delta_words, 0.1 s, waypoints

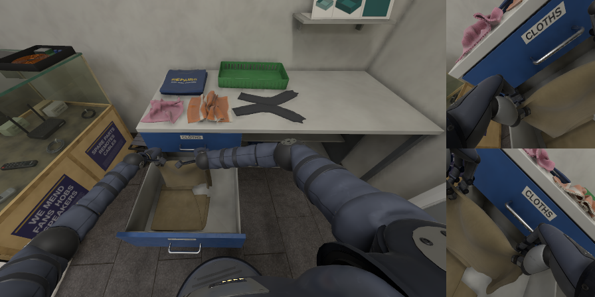R -123 674 491, -6 99 12, -25 -13 96, 2, tips 19 34 124, 22 51 126, 4 49 124, -12 47 121, -27 49 110. L -320 673 494, 4 99 14, -2 14 -99, 3, tips 20 -32 124, 22 -51 126, 7 -49 126, -13 -47 122, -28 -49 109. Base. Head -14 49. Camera 924, 0 75 66, 100 0 0

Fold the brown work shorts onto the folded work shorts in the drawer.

R right 10 down 30 near 30 cw 1 tipleft 1 close 2t501536482i496475488m500493496r500500500l500500500 L right 10 down 30 near 30 ccw 1 close 3t500462481i497525487m498512493r500500500l500500500 B500500500 E497499
